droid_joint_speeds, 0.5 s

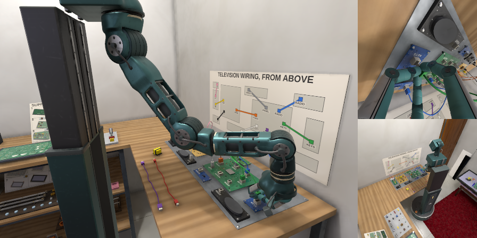R joints 31 32 66 2 -88 -136, 517 -165 848, -6 58 -81, -29 77 57, 4, tips 0 0 148, 13 8 151, -13 8 150. Torso joints 720. Base. Camera 201 -666 1294, 10 95 -28, 99 -12 -5

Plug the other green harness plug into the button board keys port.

[-0.02, 0.01, -0.05, -0.05, 0.03, 0.02, 0.88, 0.000, 0.000, 0.000, 0.000, 0.000, 0.000, 0.000, 0.000, 0.000, 0.000, 0.000, 0.000, 0.000]
